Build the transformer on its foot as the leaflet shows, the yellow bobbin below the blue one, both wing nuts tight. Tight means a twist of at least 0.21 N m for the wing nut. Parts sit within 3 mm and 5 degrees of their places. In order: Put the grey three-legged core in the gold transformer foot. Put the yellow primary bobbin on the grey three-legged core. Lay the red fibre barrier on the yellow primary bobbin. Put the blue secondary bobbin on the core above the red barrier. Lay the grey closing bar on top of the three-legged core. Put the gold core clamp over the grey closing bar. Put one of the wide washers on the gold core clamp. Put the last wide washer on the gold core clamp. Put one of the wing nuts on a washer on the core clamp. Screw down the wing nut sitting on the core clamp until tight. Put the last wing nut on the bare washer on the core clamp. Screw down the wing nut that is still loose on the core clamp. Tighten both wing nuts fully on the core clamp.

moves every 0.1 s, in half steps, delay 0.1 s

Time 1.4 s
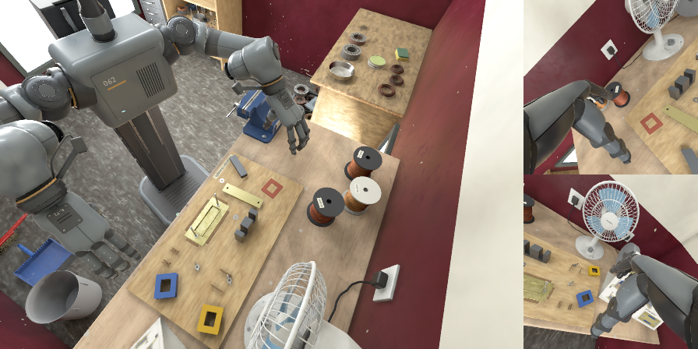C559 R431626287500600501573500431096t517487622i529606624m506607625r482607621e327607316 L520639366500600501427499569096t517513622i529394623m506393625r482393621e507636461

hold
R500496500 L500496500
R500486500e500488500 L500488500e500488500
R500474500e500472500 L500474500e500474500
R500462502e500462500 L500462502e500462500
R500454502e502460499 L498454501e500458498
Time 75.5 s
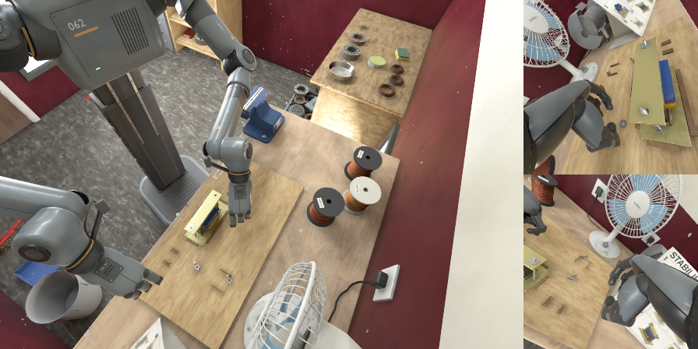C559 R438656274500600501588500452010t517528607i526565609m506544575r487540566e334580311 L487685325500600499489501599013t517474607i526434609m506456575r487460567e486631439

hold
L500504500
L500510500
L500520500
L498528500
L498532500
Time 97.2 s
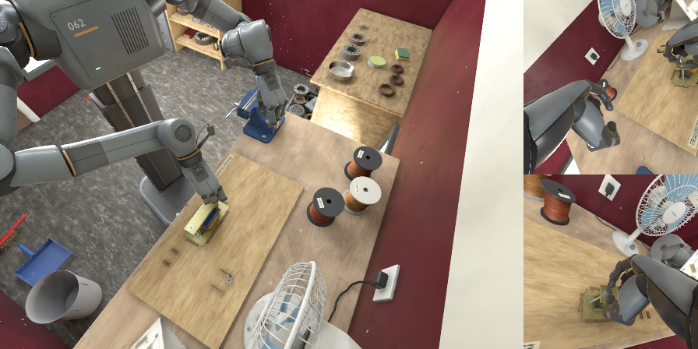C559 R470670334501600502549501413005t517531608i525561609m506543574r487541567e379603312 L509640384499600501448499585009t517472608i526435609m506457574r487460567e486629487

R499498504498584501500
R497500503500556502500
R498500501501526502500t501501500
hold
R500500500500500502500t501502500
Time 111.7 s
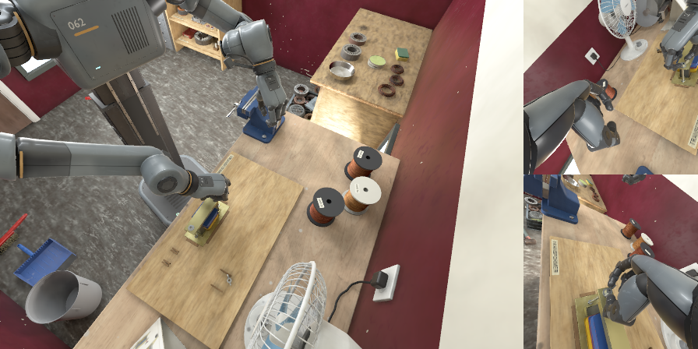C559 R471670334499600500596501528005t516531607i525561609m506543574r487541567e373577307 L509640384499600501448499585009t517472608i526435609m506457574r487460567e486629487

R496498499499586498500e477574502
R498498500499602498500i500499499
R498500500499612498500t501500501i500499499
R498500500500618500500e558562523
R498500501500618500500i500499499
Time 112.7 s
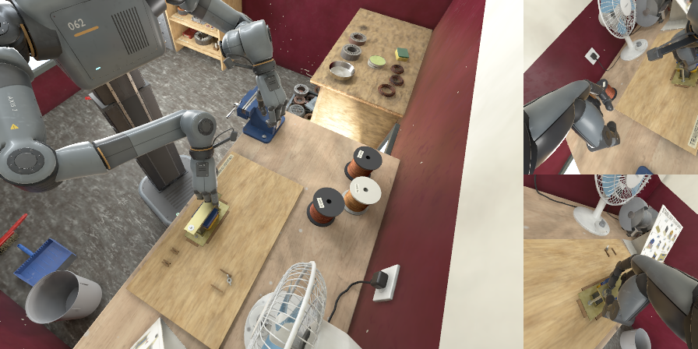C559 R470670335501600501499501400005t517530608i525561609m506543574r487541567e389611319 L509640384499600501448499585009t517472608i526435609m506457574r487460567e486629487

hold
Rt501501499
hold
R500500502500494500500i500500501
R498498500500472500500
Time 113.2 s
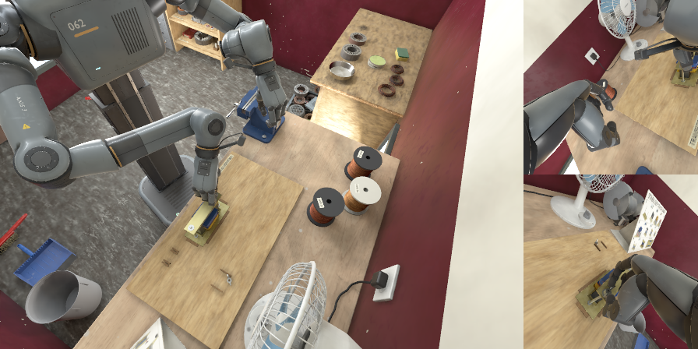C559 R470670335500600500484500401004t517531608i525561608m506543574r487541567e392613321 L509640384499600501448499585009t517472608i526435609m506457574r487460567e486629487

R499494498500446500500
R499492496500416500500e443454455
R499490496502394500500e426442450
R499488496502386500500t499499501e416440456
R501488496502384500500e416438464
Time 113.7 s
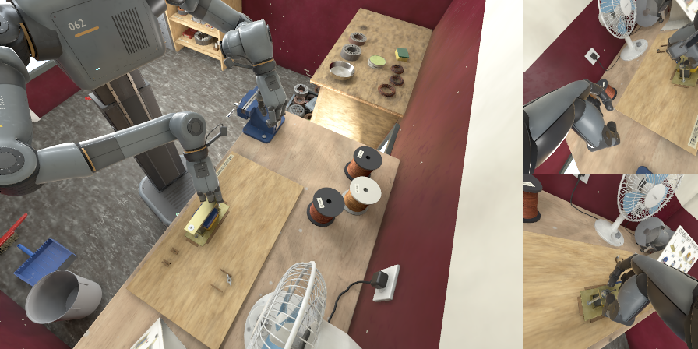C559 R470668334499600500542500409004t518532607i525561609m506543574r487541567e381604313 L509640384499600501448499585009t517472608i526435609m506457574r487460567e486629487

R503488497502382499500e428434474
R502490499502386499500
R504492499502398499500
R504496499502412499500
R504498499502422499500
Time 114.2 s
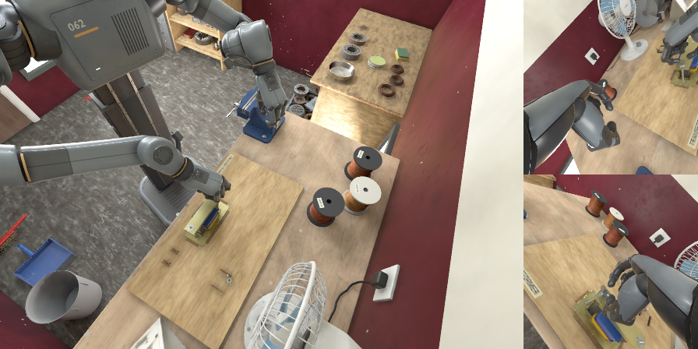C559 R470666334499600500600501492005t517531608i525561609m506543574r487541567e366588307 L509640384499600501448499585009t517472608i526435609m506457574r487460567e486629487

R504498499502436499500e544418507
R505496497500448500500e549438510
R505496497500452500500
R502498500500452500500e513532499
R501500502500442502500e499578498
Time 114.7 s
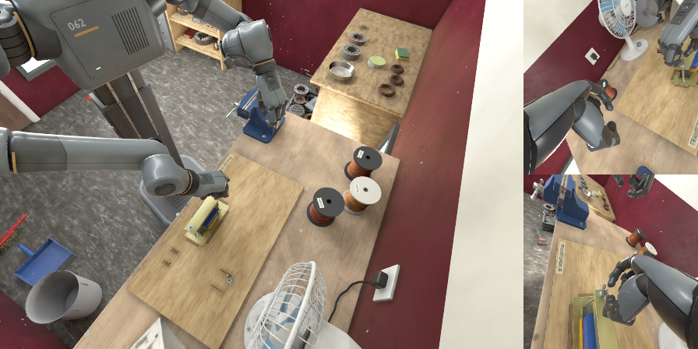C559 R472666334500600500588500548005t517531608i525561609m506543574r487541567e375573308 L509640384499600501448499585009t517472608i526435609m506457574r487460567e486629487

R500500500500422502500e519592505
R501500502502406500500
R503504505502392500500
R504508507500388502500
R502512507500408502500e589520541
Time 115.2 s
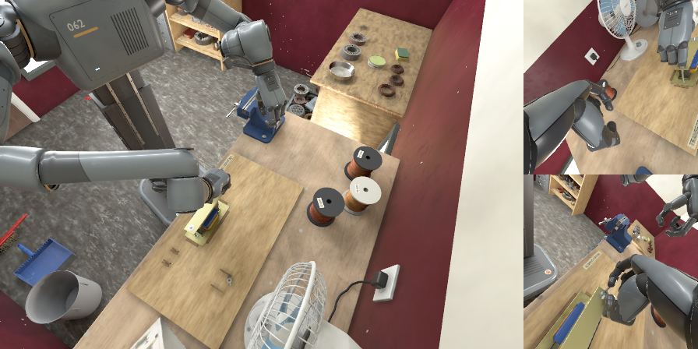C559 R472666334501600500530499595005t517531608i525561609m506543574r487541567e384591311 L509640384499600501448499585009t517472608i526435609m506457574r487460567e486629487

R501516502500436502500e565510535
R499516498498488501500
R497512497498538501500
R496506493498580500500e433490464
R498502493498604500500
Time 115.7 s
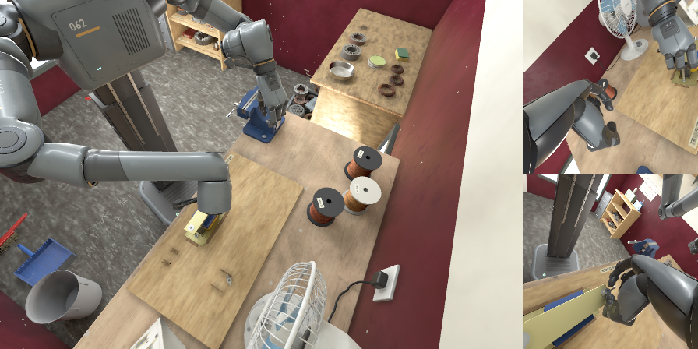C559 R472670335500600500497500600005t517531608i525561609m506543574r487541567e393595315 L510641385499600501448499585009t517472608i526435609m506457574r487460567e486629487

R497500495500606500500
R497500497500600498500t501500500i500500499e436446475
R498500500500584498500e465420485
R500498500500560498500e495422497
R500498498500546498500t501500499i500499499e503432503
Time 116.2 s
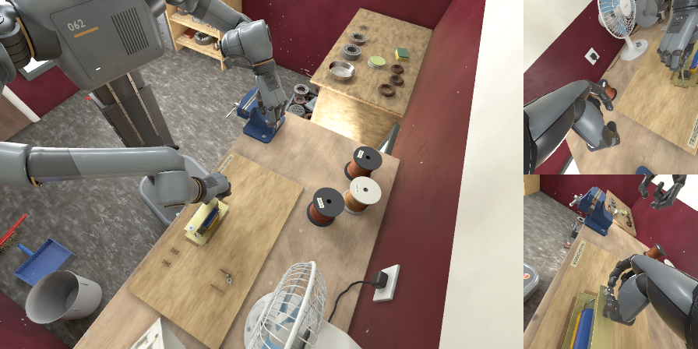C559 R471670334499600500576501565005t517531608i525562609m506543574r487541567e376583308 L509640384499600501448499585009t517472608i526435609m506457574r487460567e486629487

R499498498500542498500
R496498499500540498500t501501499
R498500501500540498500t500501500
R498502501500552500500
R496500499500570500500i500499500
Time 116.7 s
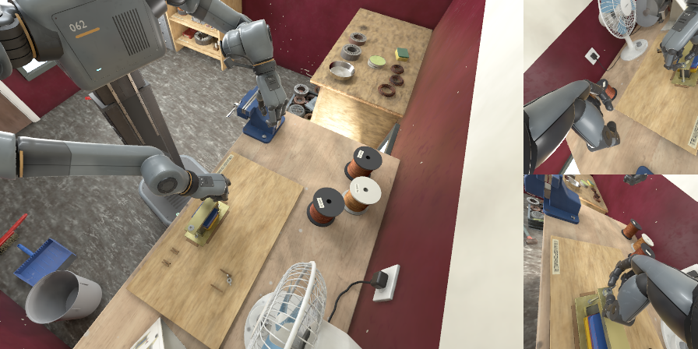C559 R471670334499600500596501530005t517531607i525562608m506543574r487541567e374576307 L509640384499600501448499585009t517472608i526435609m506457574r487460567e486630486

R496500499500584498500e471578501
R498500500499598498500
R498500501498612500500i500499500
R498500501500618498500e552564522
R498500501498618500500
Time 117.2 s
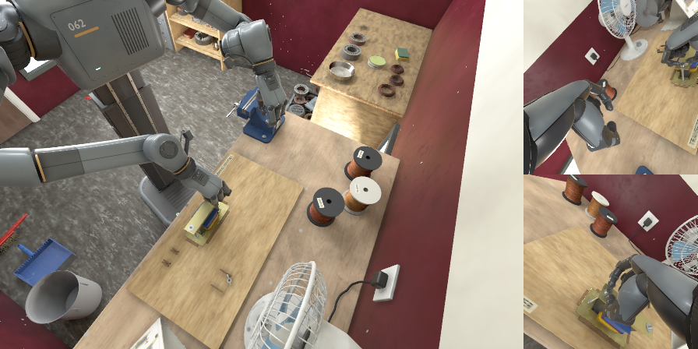C559 R470670334499600501587501450005t517531607i525562609m506543574r487541567e370596308 L509640385499600501448499585009t517472608i526435609m506457574r487460567e486629487

R498500501498618501500e585554540
R497500505500616502500
R499500506500596502500t501500500e571544547
R499500504500570502500
R500500502500540502500
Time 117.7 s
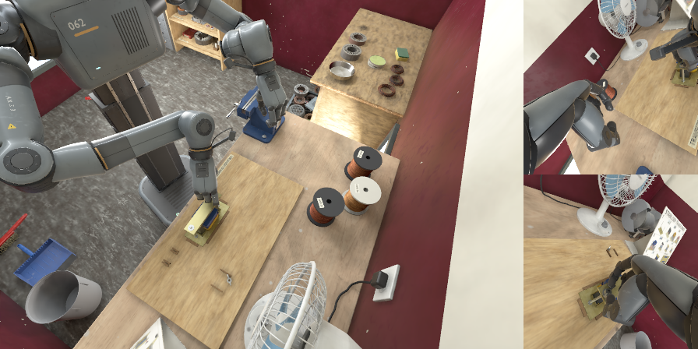C559 R470670335501600501502501400005t517531608i525561609m506543574r487541567e389610318 L509641384499600501448499585009t517472608i526435609m506457574r487460567e486629487

R498500501
R498500501500502502500
hold
R500500500500498502500
R500498500500478502500
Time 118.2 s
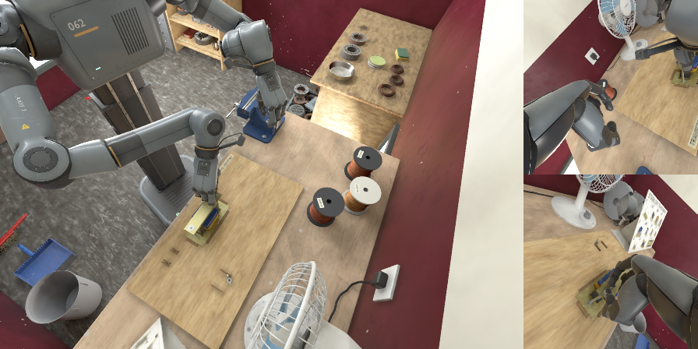C559 R470670335501600500484500401005t518531608i525561609m506543574r487541567e392613321 L509640384499600501448499585009t517472608i526435609m506457574r487460567e486629487

R500494500500452500500
R499492496500422500500e447456456
R500490494500398500500e428442449
R499488496502386500500t499500500e417440454
R499488498502384500500e416442464
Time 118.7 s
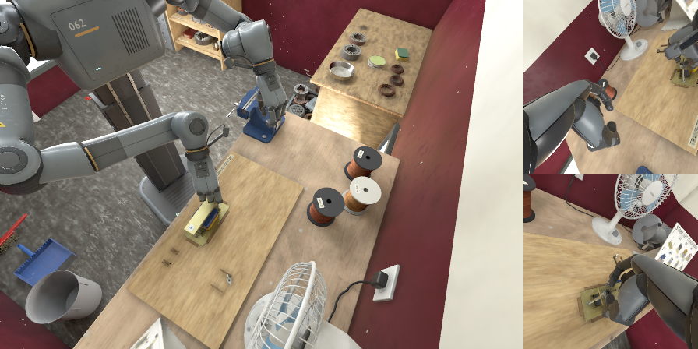C559 R470669334500600500538500408005t518531608i525561609m506543574r487541567e382604313 L509641384499600501448499585009t517472608i526435609m506457574r487460567e486629487

R500488498502382499500e423436472
R503488497502382499500e443436481
R505490497502394499500e472436489
R504496499502412499500e503436495
R504498499502420499500
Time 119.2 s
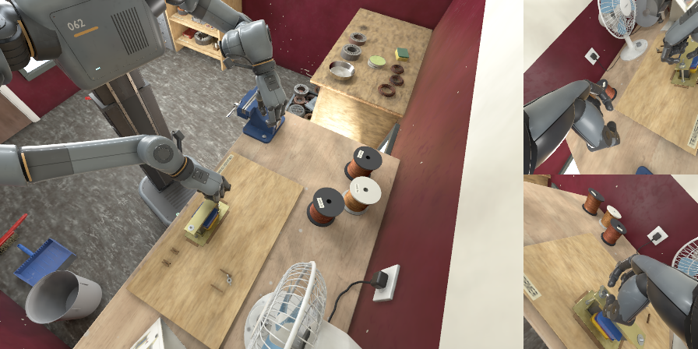C559 R470666334499600500599501488005t517531608i525561609m506543574r487541567e366588307 L509640384499600501448499585009t517472608i526435609m506457574r487460567e486629487

R504498499502434499500
R505498497502446500500e541444508
R505498497500452500500e528490505
R502498500500452500500
R500500502500446502500
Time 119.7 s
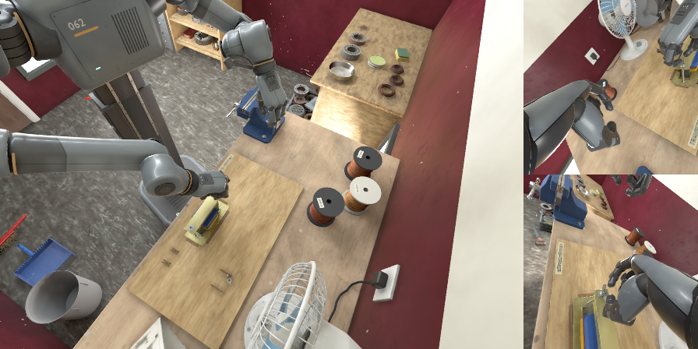C559 R472666334500600500589500546005t517531608i525561609m506543574r487541567e374574307 L509641384499600501448499585009t517472608i526435609m506457574r487460567e486629487

R501498502500430502500
R503498505502418500500
R503502505502406500500
R503506505500394502500e584542534
R503510505500398502500
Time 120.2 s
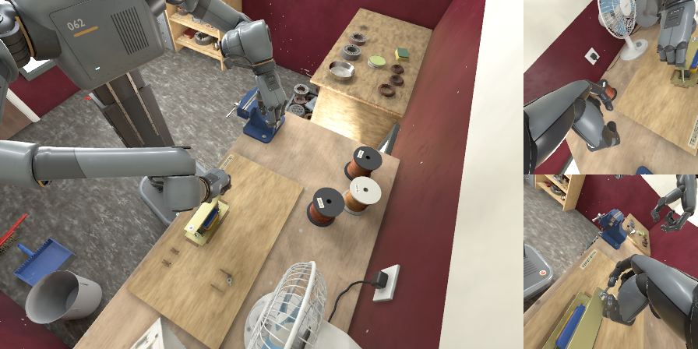C559 R472666334500600500540500592005t517531608i525561609m506543574r487541567e383587310 L509640384499600501448499585009t517472608i526435609m506457574r487460567e486629487

R501516504500418502500
R500520502
R499514498498514501500e495500497
R495510495498560501500e449488473
R496504493500594500500e422476459
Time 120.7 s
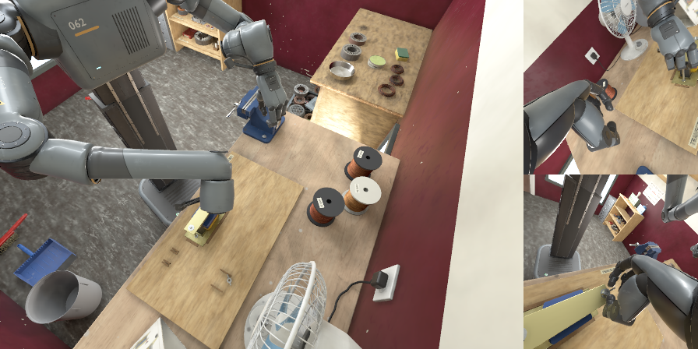C559 R473670335500600500491500600005t517531608i525561609m506543574r487541567e396593316 L510641385499600501448499585009t517472608i526435609m506457574r487460567e486629487

R495500495500606500500
R497498495500598500500
R499500498499590498500t501500500e443450481
R498500500499572498500e469444490
R498498500500552498500e494444499
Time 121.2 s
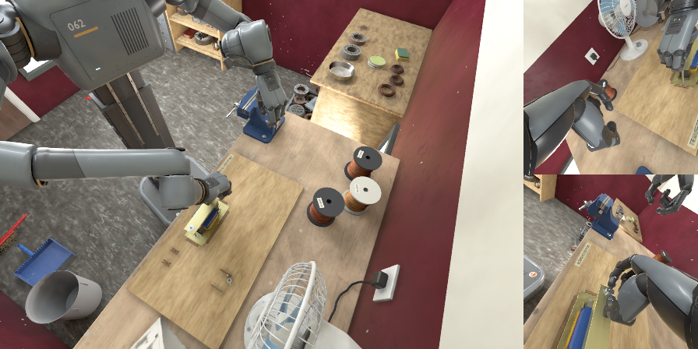C559 R472670334499600500570501571005t517531608i525562609m506543574r487541567e378584308 L509640384499600501448499585009t517472608i526435609m506457574r487460567e486629487

R500500498500542498500e507446504
R500500498500538498500e509452506
R498498500500536498500t501501500
R498498500502536499500
R496502501502550500500
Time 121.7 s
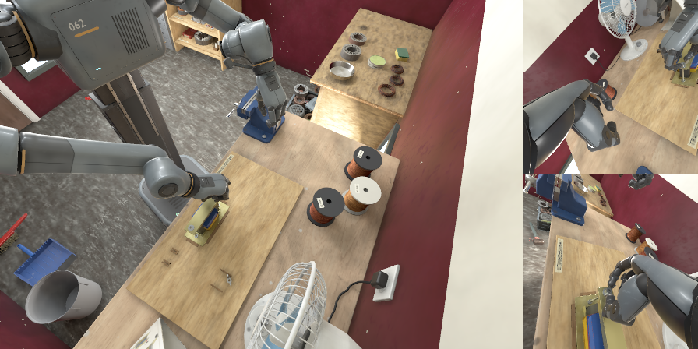C559 R471670334499600500593501537005t517531608i525561609m506543574r487541567e377572308 L509641385499600501448499585009t517472608i526435609m506457574r487460567e486629487

R496502501500568500500
R496500499499582498500e465582499
R498498500499598498500
R498498501498610500500e524564512
R498500501498616500500
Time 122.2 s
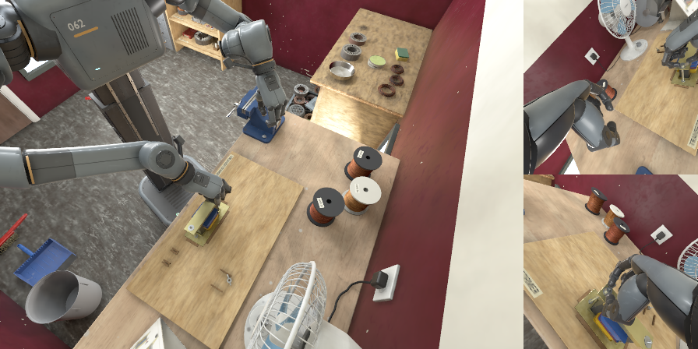C559 R470670334499600501596501472005t518532608i525562609m506543574r487541567e368592307 L509640384499600501448499585009t517472608i526435609m506457574r487460567e486629487

R498500501498618500500e573558529
R498500501500620500500t500500499
R499500504500616502500e585554546
R499500506498598501500
R499500506497572503500
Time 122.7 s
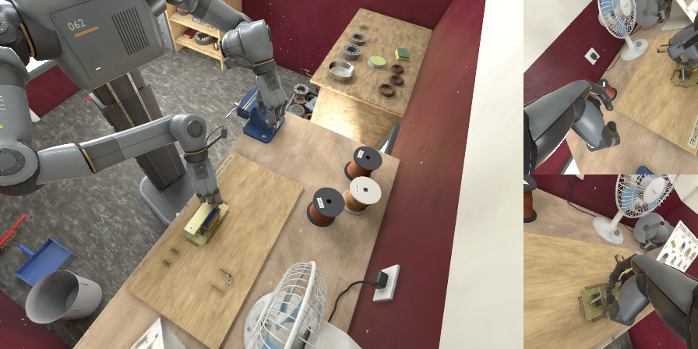C559 R470670334501600501519501402005t517531608i525561609m506543574r487541567e385608315 L509641384499600501448499585009t517472608i526435609m506457574r487460567e486629487

R499500504500542502500i500501500
hold
hold
R500500500500500502500
hold
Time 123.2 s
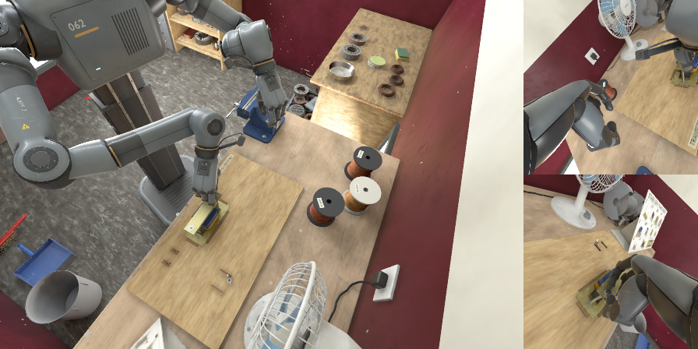C559 R470670335501600500484500401005t517531607i525562609m506543574r487541567e392613321 L509640384499600501448499585009t517472608i526435609m506457574r487460567e486629487

R500500502500498500500t501501500
R498498500500480500500i500499500e489484487
R499496498502456500500
R499492496502426500500
R499490496500398500500e430446451
